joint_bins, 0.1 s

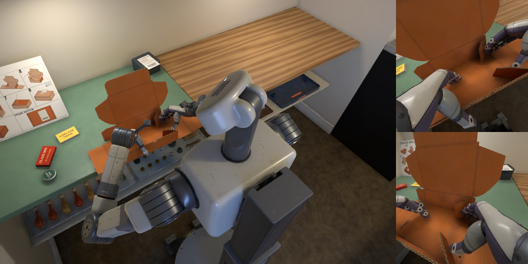R joints 23 28 -33 114 37 -63 57, 529 -41 890, -1 64 -77, 100 2 0, 81, tips 15 0 124, 21 95 125, 4 95 125, -13 96 122, -27 96 106. L joints 27 33 -33 119 40 -86 49, 487 105 881, -17 -32 -93, -98 10 15, 96, tips 15 10 123, 21 -105 124, 4 -106 125, -13 -107 121, -28 -103 103. Torso joints 684. Base. Camera -243 343 1873, 51 -38 -77, -57 -82 3

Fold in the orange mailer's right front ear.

128 124 125 128 119 127 134 217 128 128 128 128 128 128 128 128 128 128 128 128 128 128 128 128 128 128 128 128 128 128 255 128 128 128 128 128 128 128 128 128 128 128 128 128 128 128 128 128 128 128
